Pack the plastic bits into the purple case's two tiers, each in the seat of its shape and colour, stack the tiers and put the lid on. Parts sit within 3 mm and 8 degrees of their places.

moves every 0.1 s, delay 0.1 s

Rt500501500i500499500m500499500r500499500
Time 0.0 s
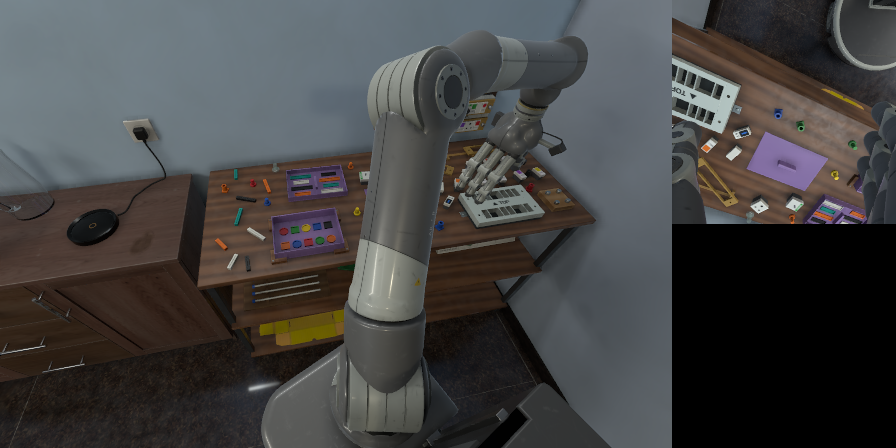C550 R603631402500600500416500445153t500408676i530590678m500590678r470590678e524548343

R498496500500498500500t500509500i500491500m500491500r500491500
R496490499500496500500t500512500i500488500m500488500r500488500
R488486498500493500500t500511499i500489499m500489499r500489499
R478486498500490500500t500508499i500490499m500490499r500490499
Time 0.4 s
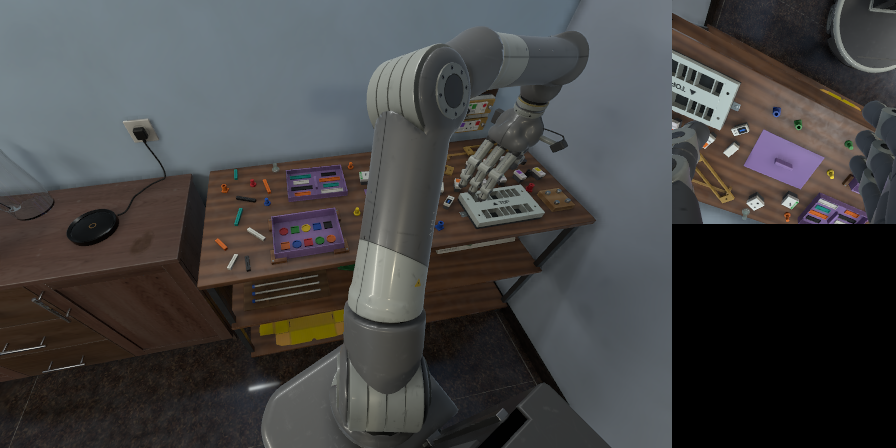C550 R600627401500600500420500440137t500419676i530578678m500578678r470578678e523546341

R466488497500487500500t500507500i500489500m500489500r500489500
R458491496500484500500t500507500i500488500m500488500r500488500
R452495495500482500500t500507500i500488500m500488500r500488500
R449498495499481500500t500507500i500488500m500488500r500488500
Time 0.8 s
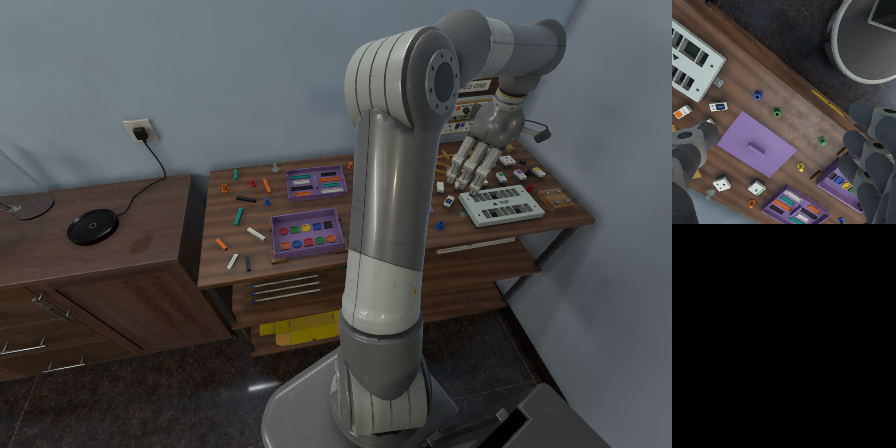C550 R583624400500600501436501423116t500426676i530565678m500565678r470565678e514537330

R448499495499481500500t500508499i500488500m500488500r500488500
R447500495499481501500t500508499i500488500m500488500r500488500
R447500494499481501500t500509499i500488500m500488500r500488500
R448500495499481500500t500510500i500488500m500488500r500488500
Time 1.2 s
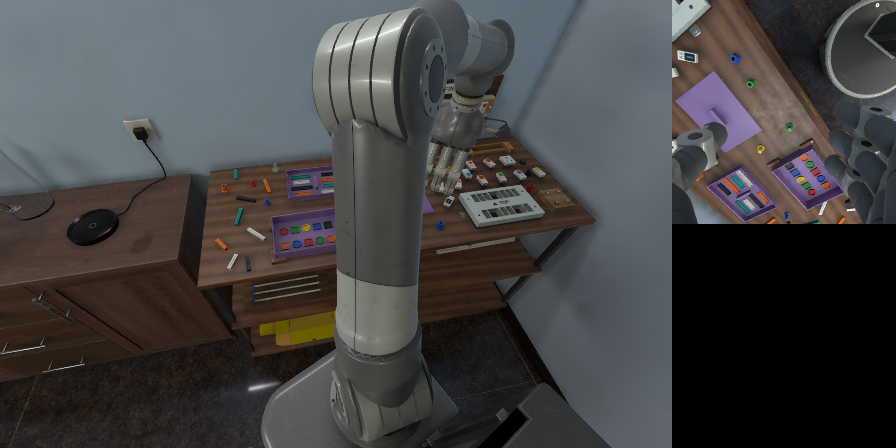C550 R560623398500600500461500408093t500435676i530551678m500551678r470551678e507531317

R448500495500481500500t500511500i500488500m500488500r500488500
R447500495500481501500t500511500i500488500m500488500r500488500
R448499494499481501500t500511500i500488500m500488500r500488500
R448500495499481501500t500512500i500488500m500488500r500488500
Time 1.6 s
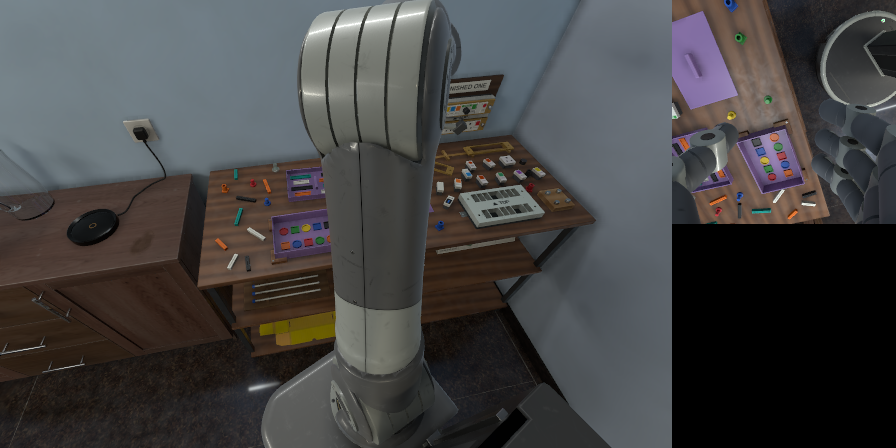C550 R536623396500600500490500401068t500446676i530537678m500537678r470537678e506526306

R447500496500481500500t500512500i500488500m500488500r500488500
R447500495500481500500t500512500i500488500m500488500r500488500
R447500494500481501500t500512500i500495500m500495500r500495500
R448501495499481501500t500512500i500495500m500495500r500495500
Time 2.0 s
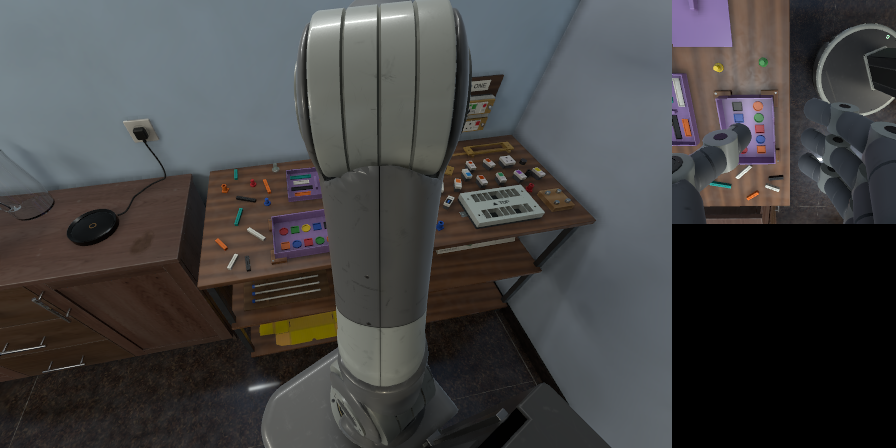C550 R513623393500600501519501402042t500459676i530524678m500524678r470524678e505525299

R448503495499481500500t500512500i500497500m500497500r500497500
R448504495500481500500t500512500
R448506495500481501500t500501500i500499500m500499500r500499500
R448508495500480501500t500505498i500496499m500496499r500496499
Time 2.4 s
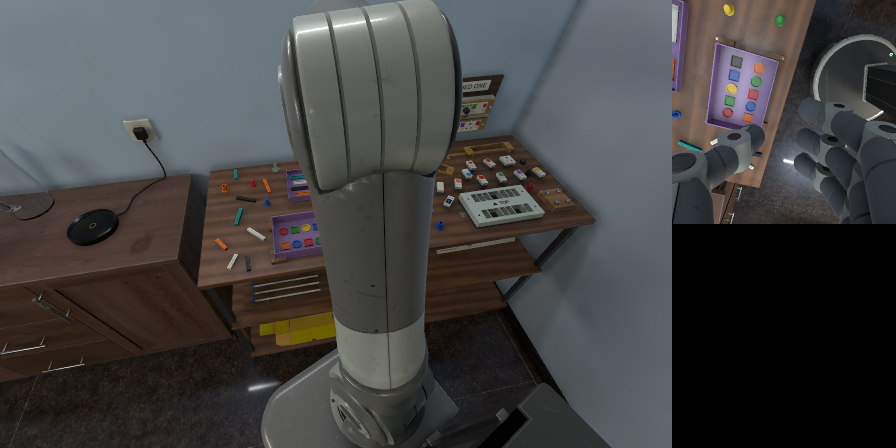C550 R490625391501600500547500412027t500471676i530522678m500522678r470522678e502525299

R449511496500480501500t500504500i500499500m500499500r500499500
R449513495500481501500
R450516495500481501500
R452519496500481500500t500501500i500499500m500499500r500499500
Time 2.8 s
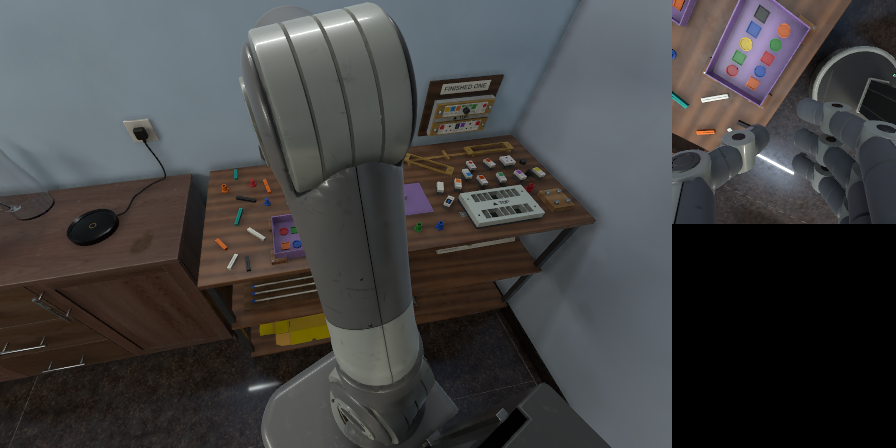C550 R467631390500600500571500430023t500474676i530520678m500520678r470520678e495527301

R453523496500481500500t500508498i500496499m500496499r500496499
R455527496500481501500t500502500i500501500m500501500r500501500
R458531496500481501500
R462535496501481501500
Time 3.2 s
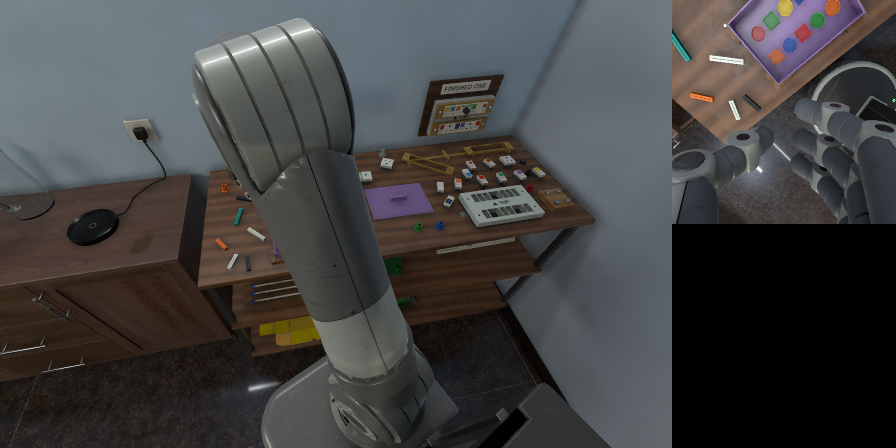C550 R447643388501600499589499454019t500478675i530520678m500520678r470520678e484532307

R466539497501481501500
R470542497500481501500
R475545498500481501500e482517520
R479548499501481501500e484518521
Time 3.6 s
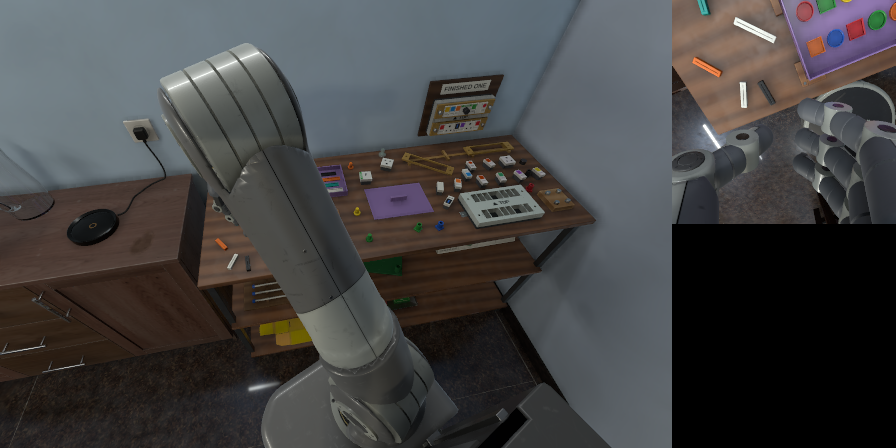C550 R433661386501600499598499482021t500477676i530521678m500521678r470521678e474539315

R484549500501481501500
R488550500500481501500
R492548500500482501500
R497544500501484501500
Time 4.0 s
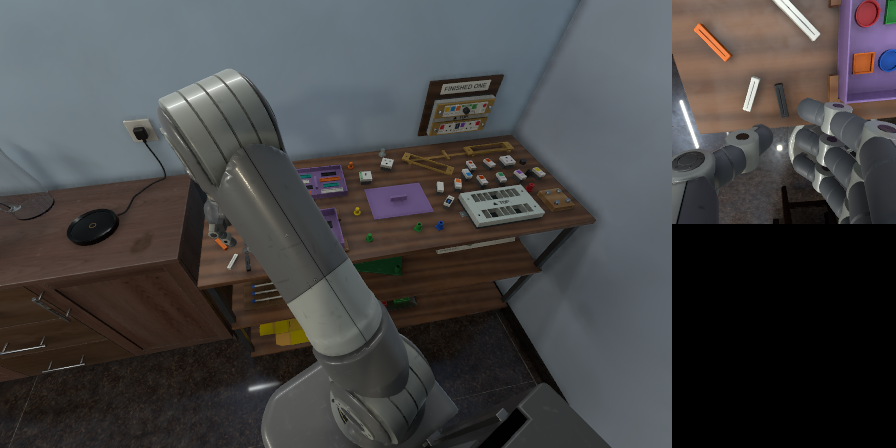C550 R427683386501600499599499511021t500477676i530521678m500521678r470521678e467548324

R499535500501487501500
R500526500500491501500
R501515501500495500500
R501506501501498500500
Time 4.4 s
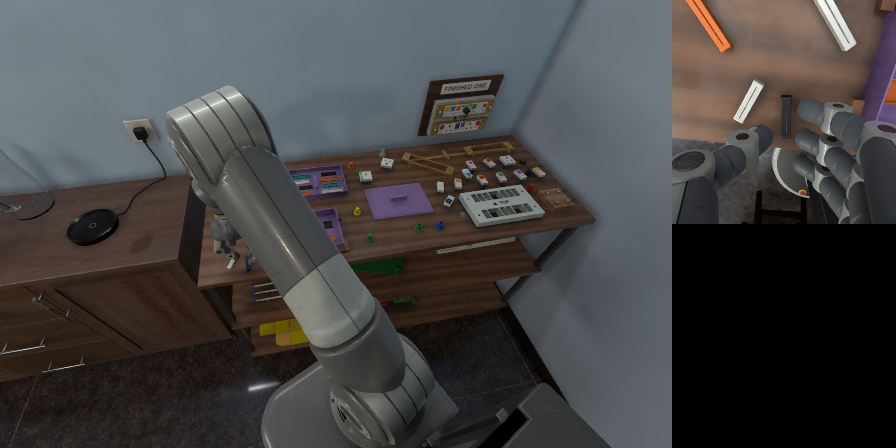C550 R427695386500600499597500525021t500477676i530521678m500521678r470521678e464554330

R500500500
hold
hold
R501506501500499500500
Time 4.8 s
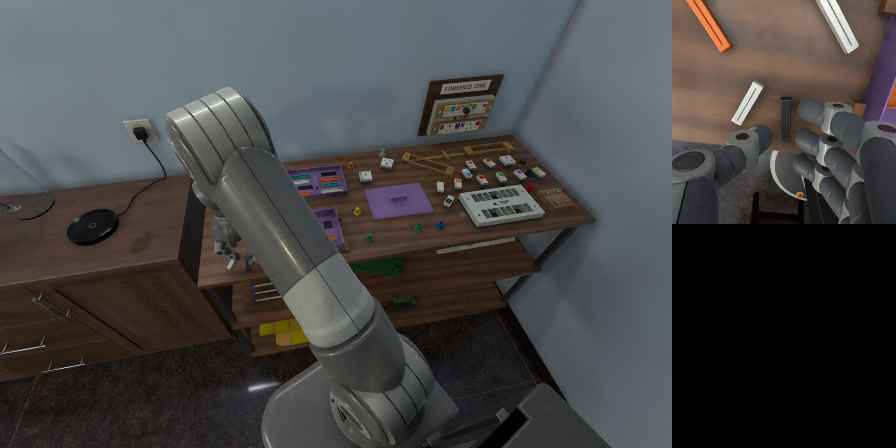C550 R426695386500600500597500526021t500477676i530521678m500521678r470521678e464554329

R502516502500498500500
R502520502
R501517502
R501512500
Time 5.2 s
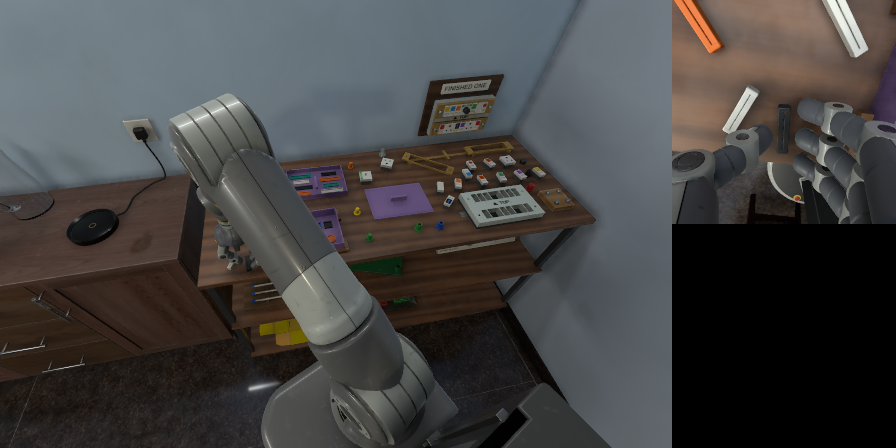C550 R427702387500600500596500528021t500477676i530521678m500521678r470521678e462558333

R501508500
R501505500
R500502500
hold
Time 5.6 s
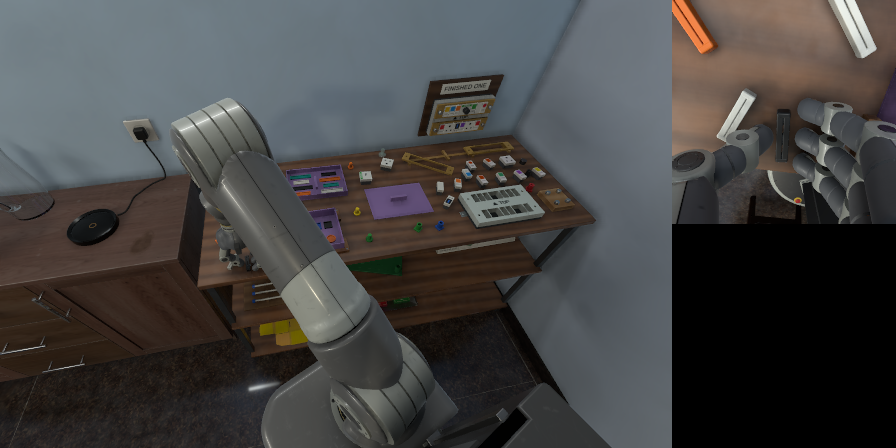C550 R427704387500600500596500527021t500477675i530521678m500521678r470521678e461559334

Rt500504500i500495500m500495500r500495500
hold
hold
Rt500504500i500495500m500495500r500495500
Rt500504500i500495500m500495500r500495500
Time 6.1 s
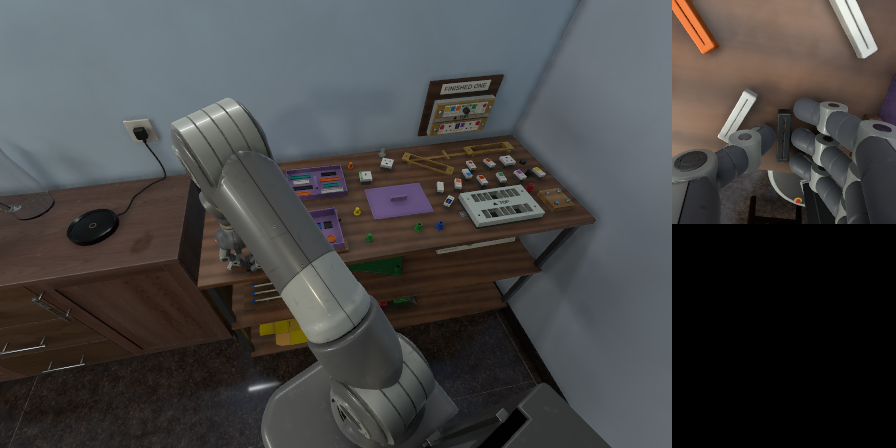C550 R427704387500600500596500528014t500480675i530517678m500517678r470517678e462559334

Rt500504500i500495500m500495500r500495500
Rt500499500i500495500m500500499r500495500
Rt500502499i500499499m500499499r500499499
Rt500506498i500498499m500497499r500498499
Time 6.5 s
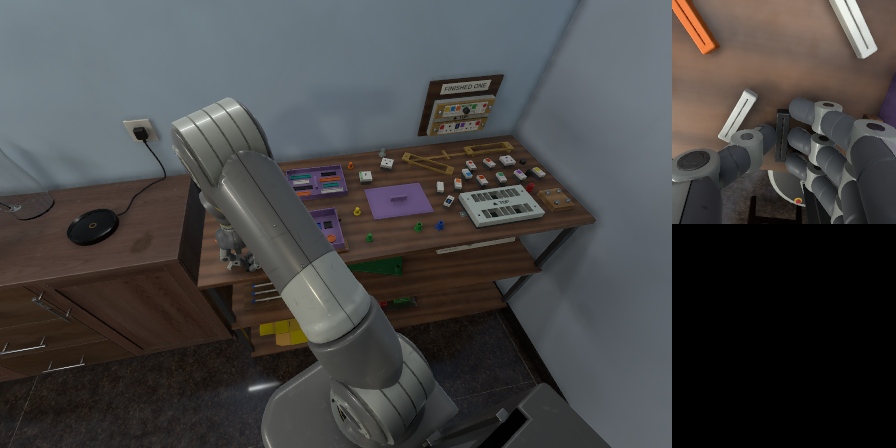C550 R427704387500600500596500528011t500480676i530513679m500514678r470513678e462559334

Rt500511496i500497498m500495499r500497498
hold
Ri500496498
Rm500495498
hold
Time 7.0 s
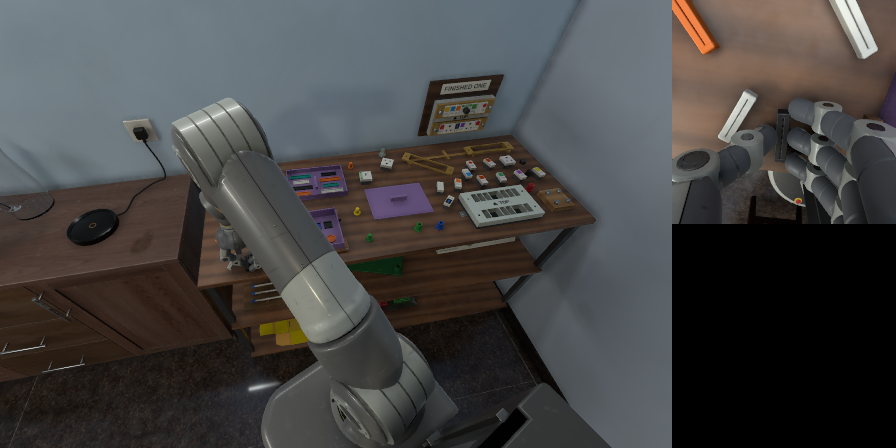C550 R427704387500600500596500528009t500481675i530513678m500513678r470513678e462559334

hold
R501500500
R501496500
R501489500500501500500
R501481500500502500500
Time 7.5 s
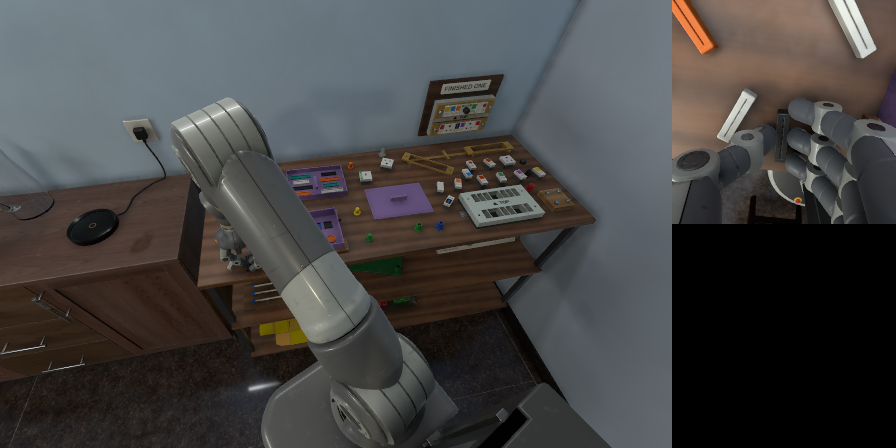C550 R427703387500600500596500527009t500482675i530513678m500513678r470513678e462558333

R502472500500506500500
R503464500499509501500
R506457499499511501500
R510454499500512501500
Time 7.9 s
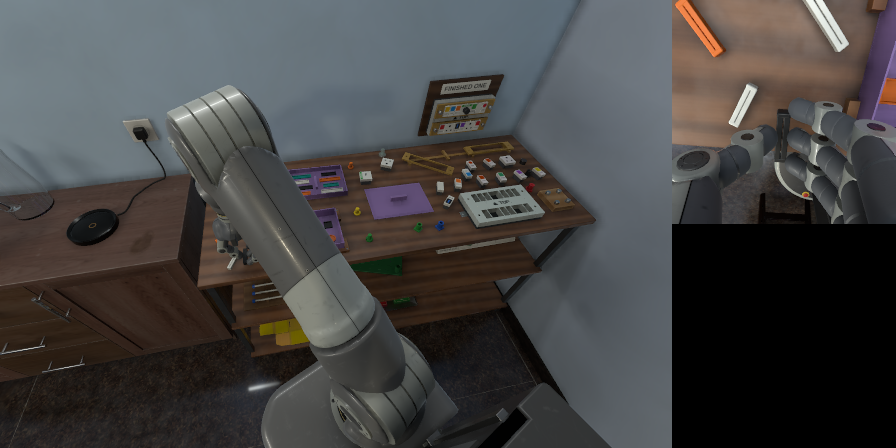C550 R428690387499600500599501517009t500482675i530513678m500513678r470513678e467549326

R515455497500513501500e522474481
R522458497499513500500
R530463497499512500500
R536469496500512501500
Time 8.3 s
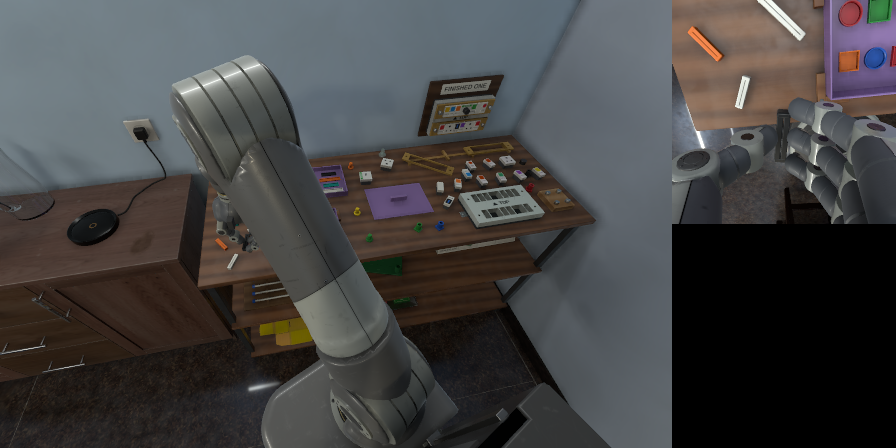C550 R436671386497600500600503498009t500482675i530513678m500513678r470513678e477538317

R542478495500513501500
R546487495499513501500
R547495495499512500500
R548499495500512500500
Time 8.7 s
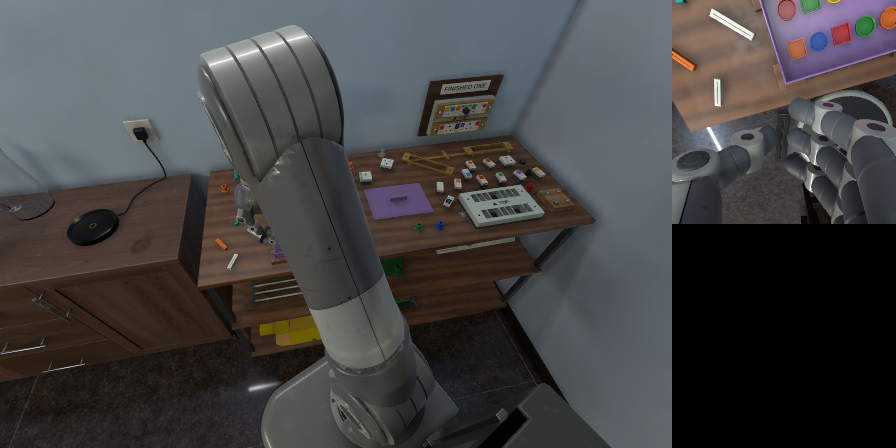C550 R455662383495600501598505479009t500482675i530513678m500513678r470513678e488531310

R548501494500513500500
R548503494500513501500
R543506495500511501500
R536508495500509500500
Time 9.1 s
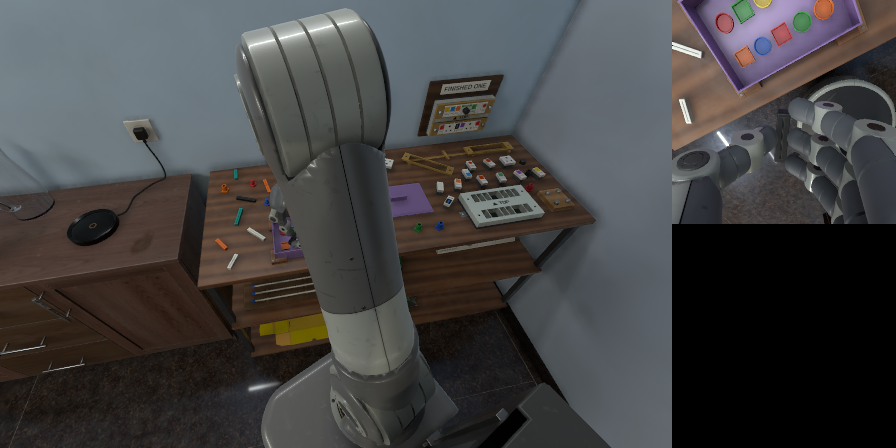C550 R476663381494600503591507460009t500482675i530513678m500513678r470513678e496528307

R524511497500507499500
R514512499500506500500
R506508499
R502503500
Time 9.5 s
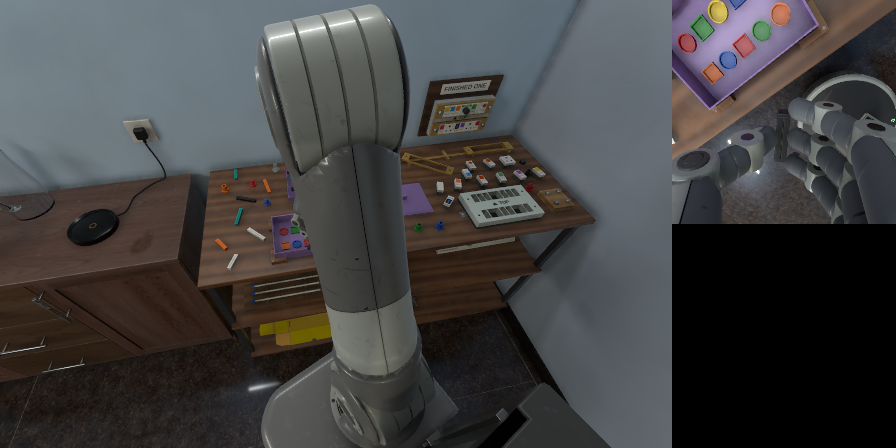C550 R486668379493600503587507451009t500482675i530513678m500513678r470513678e497528308

hold
hold
hold
B500500506
